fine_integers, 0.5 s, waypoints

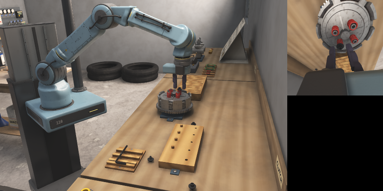R 614 322 112, 0 1 -100, -91 -42 0, 26. Base. Camera 1305 -438 460, -73 59 -35, 64 77 -5
61430,32205,11170,-26380,16956,60,2575,0,0,0

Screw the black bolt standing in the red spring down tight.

60378,32903,10858,-31366,695,90,2575,-1,1,-1
